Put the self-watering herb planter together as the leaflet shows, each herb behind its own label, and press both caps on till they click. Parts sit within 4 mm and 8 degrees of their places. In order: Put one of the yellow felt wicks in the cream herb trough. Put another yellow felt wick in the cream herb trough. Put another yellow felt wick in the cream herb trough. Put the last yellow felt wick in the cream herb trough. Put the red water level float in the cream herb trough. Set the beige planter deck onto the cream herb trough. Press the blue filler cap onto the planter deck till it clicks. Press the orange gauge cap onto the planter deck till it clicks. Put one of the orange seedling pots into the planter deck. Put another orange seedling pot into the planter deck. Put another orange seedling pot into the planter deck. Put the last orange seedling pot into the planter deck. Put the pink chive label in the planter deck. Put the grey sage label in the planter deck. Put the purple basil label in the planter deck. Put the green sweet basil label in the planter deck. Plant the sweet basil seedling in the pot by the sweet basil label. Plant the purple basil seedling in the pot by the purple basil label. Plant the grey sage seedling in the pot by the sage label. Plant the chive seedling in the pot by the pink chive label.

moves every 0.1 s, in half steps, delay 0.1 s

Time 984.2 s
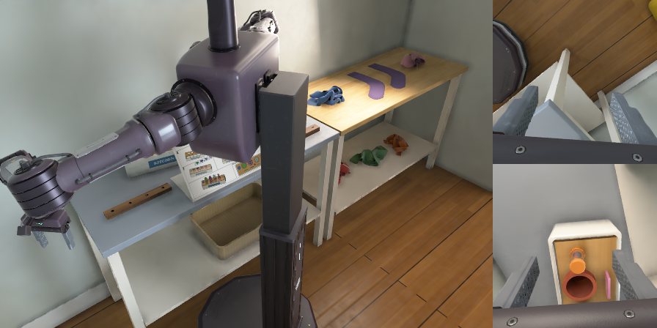C536 R451707620500600500541500409076e519607611 L356710438500600500401500511075e402613387

R615502550
R614500548e573496466
R614502548e564502466
R612502550e554500467
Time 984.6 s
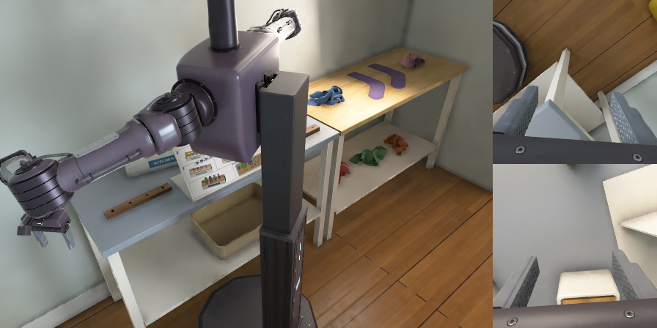C536 R477708631500600500541500409076e538606604 L356710438500600500401500511075e402613387

R611500548e547496471
R601500541e537494475
R586502528e527496476
R559506507
